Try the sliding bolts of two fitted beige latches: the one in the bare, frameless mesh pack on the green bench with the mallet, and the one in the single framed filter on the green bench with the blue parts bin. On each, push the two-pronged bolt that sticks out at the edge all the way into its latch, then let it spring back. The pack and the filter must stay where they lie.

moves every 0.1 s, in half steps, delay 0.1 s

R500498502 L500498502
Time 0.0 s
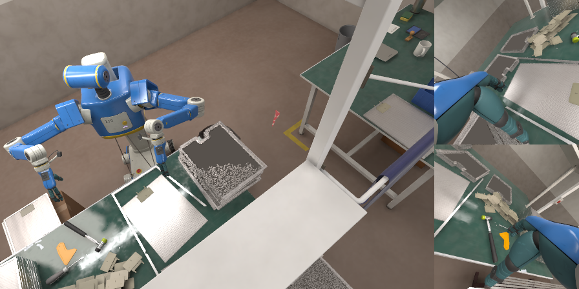C556 R267801399500600500527500404096t515488623i521606624m504606625e193788457 L399799426500600500473500596096t515512623i521394624m504394625e439784511

Lt507496501i500497499m500499500
Lt537474501i501491496m500491499
Lt558443487i503475486m500478495
Lt552417467i505469479m500461482
Lt513410453i505469475m500464479
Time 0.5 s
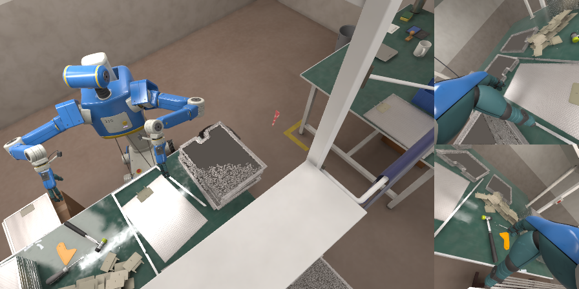C556 R267801399500600500527500404096t515488623i521606624m504606625e193788457 L399799426500600500473500596084t562478620i523380617m504379623e439784511

Lt487435462m500480487
Li501497496m500492493
Lt486489495i500501501m500501500
Lt493502506i501510510m500525515
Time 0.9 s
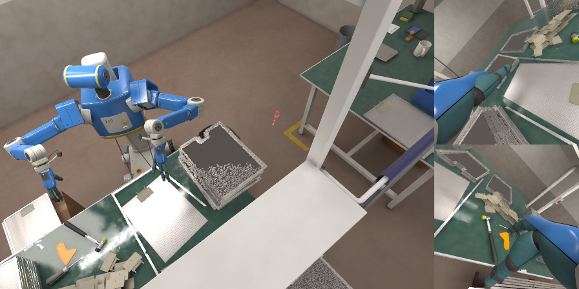C556 R267801399500600500527500404096t515488623i521606624m504606625e193788457 L399799426500600500473500596031t563400576i527359600m504350606e439784511

Lt490510513i502518514m501581514
Lt484517516i503520514m501605474
Lt478518512i502519511m501581446
Lt482513506i501511505
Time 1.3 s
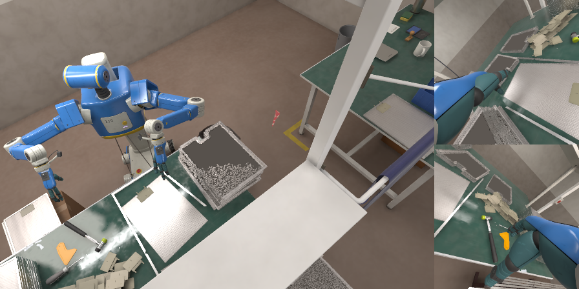C556 R267801399500600500527500404096t515488623i521606624m504606625e193788457 L399799426500600500473500596000t547411591i528381618m505446607e439784511

Lt490506502i500505501
Li500500499m500500493
Lt499502500i500498498m500499494
Li500497498 B495500503
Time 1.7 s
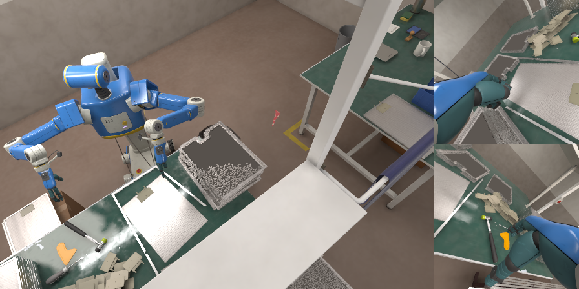C556 R267801399500600500527500404096t515488623i521606624m504606625e193788457 L399799426500600500473500596000t533420595i528393624m505461568e439784511

Lt500502500 B484501510
R499494506 Lt500501500i501497498 B469502520
Li501496498 B455503528
B445503534
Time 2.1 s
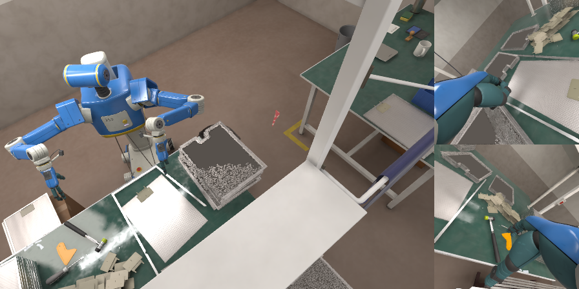C556 R271802404500600501531501405096t515488623i521606624m504606625e195788463 L401800437500600501469499595000t533422595i528394624m505460564e438784529

B442503536
B443503536
B450502532
B460502525
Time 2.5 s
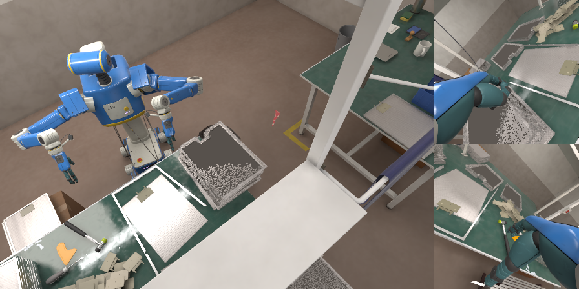C556 R279801427500600500540500409096t515488623i521606624m504606625e198788475 L406799473500600500459500591000t533422594i528394624m505460564e433784566

B476501516
hold
hold
hold
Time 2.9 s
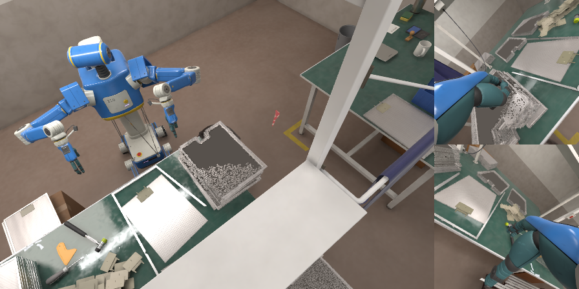C556 R282800435500600500544500410096t515488623i521606624m504606625e199788478 L407799486500600500456500590000t533422595i528394624m505460563e431785575

hold
L497492508
hold
hold
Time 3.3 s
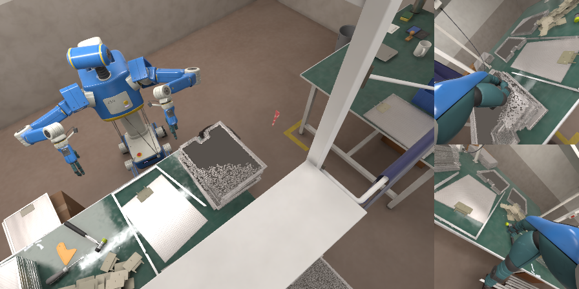C556 R282801434500600500544500410096t515488623i521606624m504606625e199788478 L407799485500600500456500590000t533422595i528394624m505460563e431784575

hold
R508502499 L495502493500502500500
R518504498498498498500 L490506485498504500500
R537512491494496497500 L482516468496506498500
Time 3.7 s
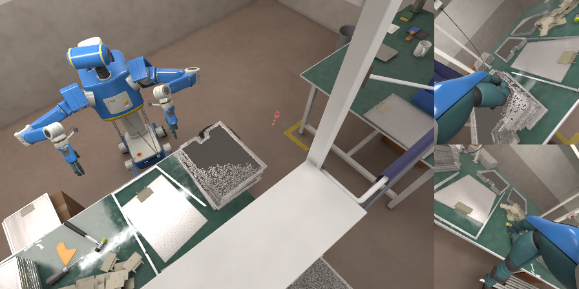C556 R283801434500600500544500410096t515488623i521606624m504606625e200789477 L406799484500600500457500590000t533422595i528394624m505460563e431785574

R553520486491494495500 L474528451494508499500
R568528482491492493500 L466538434494510499500
R578532479491490491500 L461544424492512499500
R586536478489490491500 L458548418492514497500
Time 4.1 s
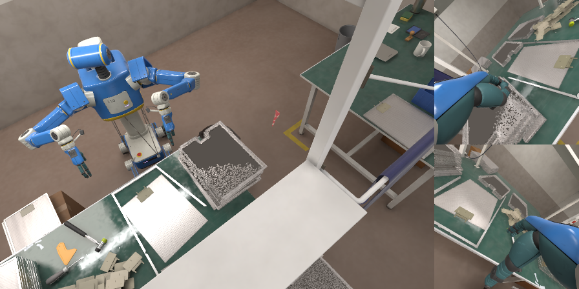C556 R294806430504600495548494413096t515488623i521606624m504606625e208795472 L401806473501600497462503592000t533422595i528394624m505460563e428790564

R590540477487490492500 L456552417490516497500
R590542477487488492500 L456556417490516497500
R590544477487488492500 L458560418490516499500
R588546477487490490500e559552485 L458562420490516499500
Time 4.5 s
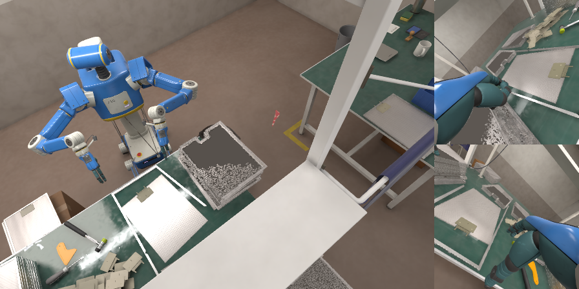C556 R313815425510599488554484417096t515488623i521606624m504606625e219802466 L392817455502600491472509596000t533422594i528394624m505460563e423798552

R586548478487490490500 L460562422490514497500
R584550478487490492500 L461564424490514497500
R584554478487488492500 L461570426490516497500
R582558478487488492500 L463576428490516499500
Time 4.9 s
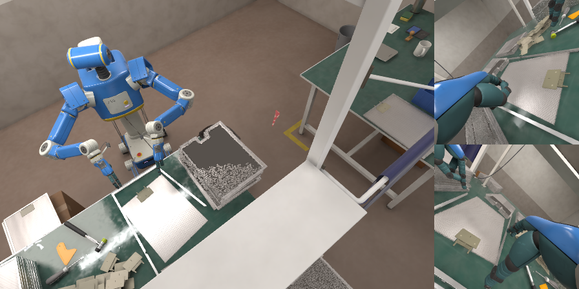C556 R330825419517597480558474423096t515488623i521606624m504606625e231812464 L384830439502599485482515597000t533422594i528394624m505460563e415806542

R576562479487490490500 L466578434490514499500e459536463
R570564481489490489500 L469580439490514499500
R563566484489490491500 L471578447490514497500
R551560488489492493500 L479574458492512499500
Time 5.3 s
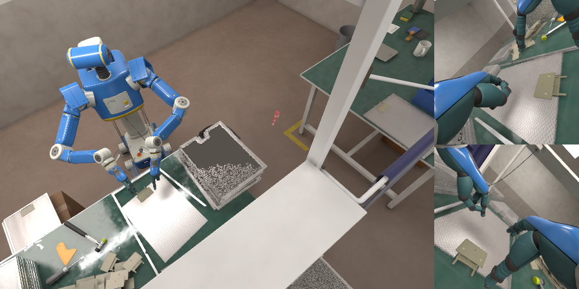C556 R346838415525593474562465430096t515488623i521606624m504606625e240820465 L377846425501598479493521597000t533422594i528394624m505460563e407814535

R541554491491492493500e530540515 L484564470494510499500
R526540495493494495500 L490546481494508499500
R514526498 L493530491
R506510499 L498512496
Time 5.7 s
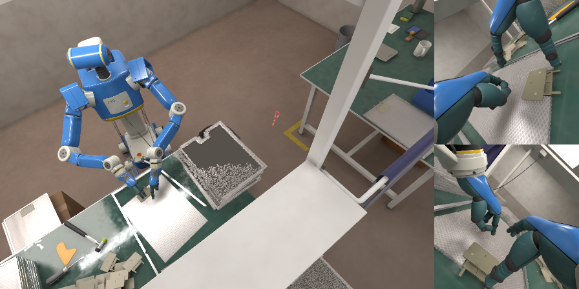C556 R354849412529591471564459435096t515488623i521606624m504606625e245826468 L374859419500597475500525597000t533422595i528394624m505460563e403819533

R502502502498500498500
hold
R498496502
hold
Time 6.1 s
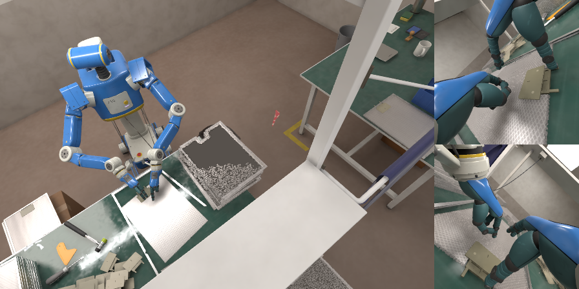C556 R354850412530590470564457436096t515488623i521606624m504606625e245826468 L374860418500597474500526597000t533422595i528394624m505460563e402819533

hold
hold
R498494502 L500494504
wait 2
R500496502 L498496502
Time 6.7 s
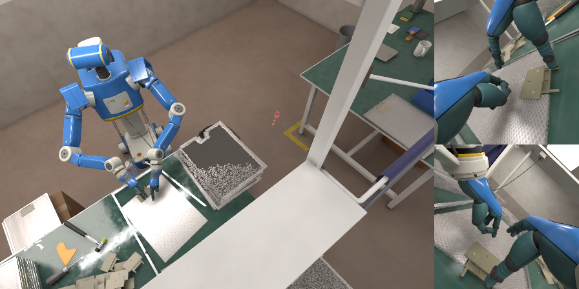C556 R354849412530591470564457436096t515488623i521606624m504606625e245826468 L374860418500597474500526597000t533422595i528394624m505460563e402819533

R500496502
hold
R500500502 L498500502
R500506502 L498506504500502500500
R500514502 L500514504
R500518502 L500520504
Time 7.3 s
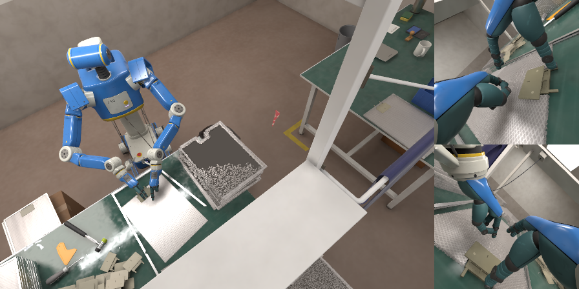C556 R354850412530591470564457436096t515488623i521606624m504606625e245827468 L374861419500597474501526597000t533422594i528394624m505460563e402820534

R502518500502500500500 L498524502
R502516500 L498526504
R502512500 L498522504
R504506500 L498524504i500497497
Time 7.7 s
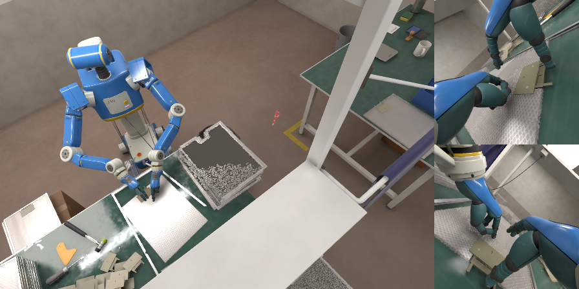C556 R354854412530591470564458435096t515488623i521606624m504606625e245828469 L374865419500596473501527596000t533422595i528392623m505460563e401822534

R505502493 L500524502
R507502491 L500520500504500500500i501500498
R505502491 Li501503499
R505500493 Li501502500
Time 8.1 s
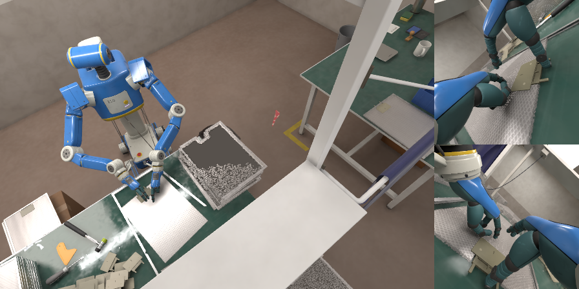C556 R356855411530591470564458436096t515488623i521606624m504606625e247828469 L374866419499596472501528596000t533422595i529386619m505460563e401823535

R505502493
R505502493 Li500504502
R505502493 Li500505502
R507502493 Li500506503
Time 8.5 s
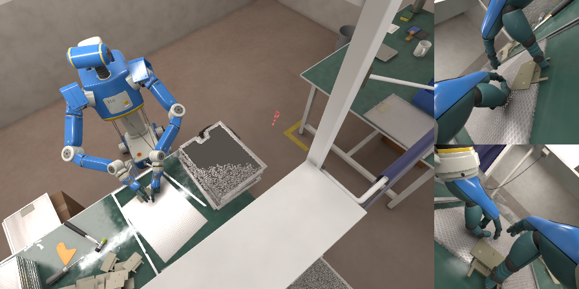C556 R356855410530591471564458435096t515485622i521606624m504606625e248827468 L374867419499596472501528596000t533422594i529385618m505460563e401823535

R507502493t500504501 Li500507503
R507502493
R507502491t501506502 Li500507503
R507502491t501508503 Li500508504
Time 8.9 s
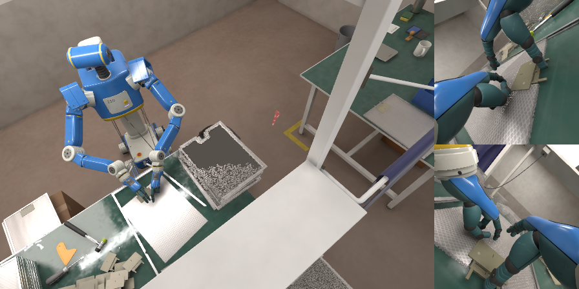C556 R357855409529591471564459435096t515483621i521606624m504606625e250827468 L374866419499596472500528596000t533422595i529386618m505460563e401823535

R507502493t501509503
Rt501510504 Li500509504
Rt501510503
Rt501511503 Li500509504
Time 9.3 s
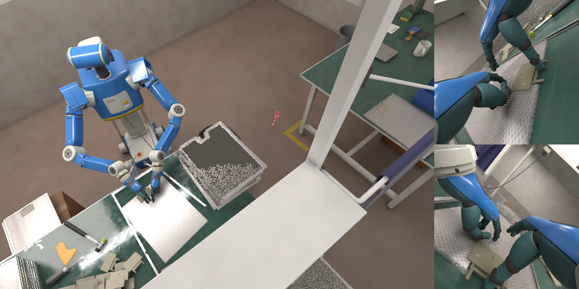C556 R358855409529591471564459435096t515484622i521606624m504606625e251826468 L374866419499596472500528596000t533422595i529387619m505460563e401823535

Rt501511504 Li500509504
R500502498t501512504 Li500510504
R494500503 Li500512505
R489500509 Li500513505
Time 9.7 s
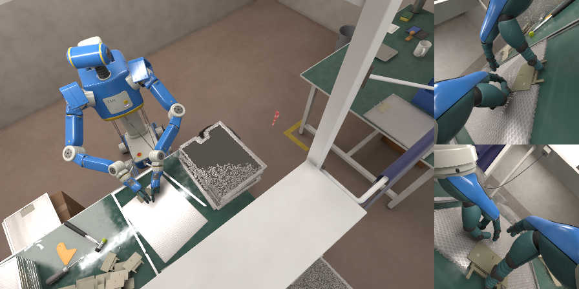C556 R358855409529591471564459435096t515487622i521606624m504606625e250826468 L374866419499596471500529596000t533422595i529387620m505460563e401823535

R486498514t501510503
R488496514t501508502 L498510502i500513504
R489492511t501506501 L500506500
R489490509t500502500 L500500496
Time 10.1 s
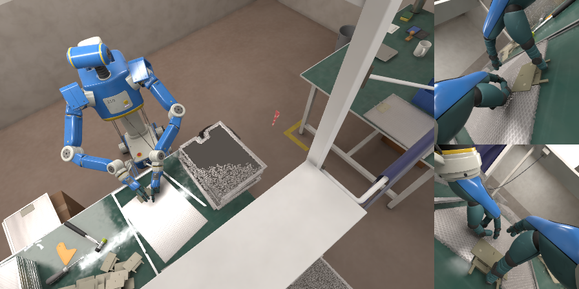C556 R355854412530591471564458435096t516495625i521606624m504606625e246827469 L374866419499596471500529596000t533422595i529389621m505460563e401823534

R491484507t500496499 L500492496
R495476505t499493499 L498484496
R498466504500502500500t499493499 L500472498504502500500i499508502
R500454504500506500500t499495499e509492495 L500454502502506500500i499507502
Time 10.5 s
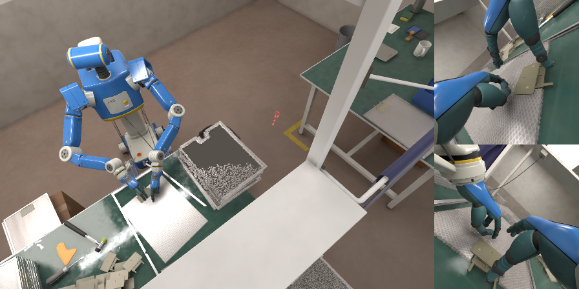C556 R354851412530591471564458435096t516492624i521606624m504606625e244826468 L374864417500596473501527596000t533422595i529398624m505460563e401821533

R505434507500512500500 L505426507500510500500i500496499e524456497
R512412513498516500500 L508404515500512500500i500491497
R517398520498518500500 L517392524500512500500
R523398527500518500500 L524392535500514500500i500493498
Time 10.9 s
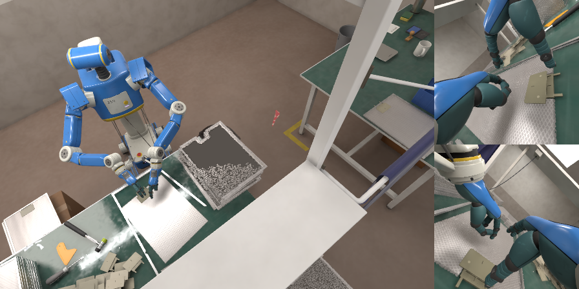C556 R355838414527591468558458430096t515488623i521606624m504606625e249822465 L375849419498596474507526596000t533422595i528395623m505460563e407812534

R533402536500518500500 L532398547502514500500
R539410544500520502500e562436480 L537406556502514500500
R546420551500520502500e562414478 L544418563500514500500
R549430553500518500500e558400481 L546428565500512500500
